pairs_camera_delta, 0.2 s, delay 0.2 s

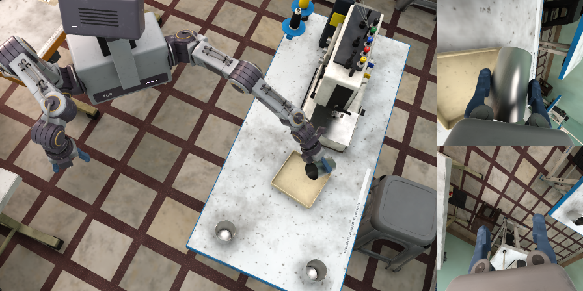R -417 48 1133, -2 43 90, 93 -32 18, 72. L 369 72 1449, 48 65 59, 52 33 -79, 62. Camera 1429, 2 -43 -90

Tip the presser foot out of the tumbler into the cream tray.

R: position x=+0 y=+0 z=+0 | L: position x=+3 y=+24 z=+16 rotation rx=+8.4 ry=+30.3 rz=+8.9 grip=-10
